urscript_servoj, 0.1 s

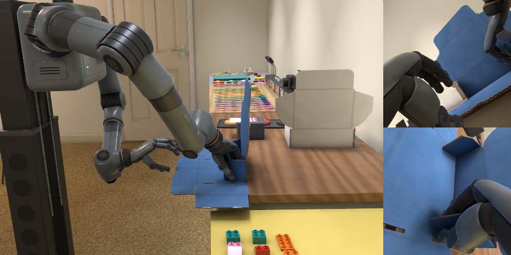R joints 69 51 -115 93 -21 -15 79, 549 -81 800, 37 -12 -92, 36 93 2, 0, tips 15 36 123, 24 50 122, 6 51 123, -13 52 119. L joints 3 24 -85 81 -86 -98 121, 343 41 812, 84 19 -51, -50 -10 -86, 49, tips 17 -14 124, 27 -80 125, 6 -80 125, -16 -80 121. Torso joints 708. Base. Camera 511 -1220 1247, -7 97 -25, 100 6 -4
servoj([1.2116, 0.8980, -2.0141, 1.6227, -0.3611, -0.2573, 1.3750]) # right
rq_move(255) # right
set_thumb([0.015, 0.036, 0.123]) # right
set_index([0.024, 0.050, 0.122]) # right
set_middle([0.006, 0.051, 0.123]) # right
set_ring([-0.013, 0.052, 0.119]) # right
servoj([0.0576, 0.4148, -1.4814, 1.4141, -1.5081, -1.7102, 2.1126]) # left
rq_move(125) # left
set_thumb([0.017, -0.014, 0.124]) # left
set_index([0.027, -0.080, 0.125]) # left
set_middle([0.006, -0.080, 0.125]) # left
set_ring([-0.016, -0.080, 0.121]) # left
set_torso([0.708])
set_base([0.000, 0.000, 0.0000])

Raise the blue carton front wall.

servoj([1.1796, 0.8724, -2.0043, 1.5688, -0.3661, -0.2264, 1.3738]) # right
set_thumb([0.019, 0.051, 0.119]) # right
set_index([0.024, 0.045, 0.121]) # right
set_middle([0.006, 0.049, 0.122]) # right
set_ring([-0.013, 0.054, 0.120]) # right
servoj([0.0071, 0.2964, -1.4637, 1.2033, -1.6158, -1.7892, 2.2011]) # left
rq_move(105) # left
set_thumb([0.017, -0.010, 0.124]) # left
set_index([0.026, -0.083, 0.125]) # left
set_middle([0.006, -0.084, 0.125]) # left
set_ring([-0.015, -0.083, 0.121]) # left
set_torso([0.707])
set_base([0.000, 0.000, -0.0003])
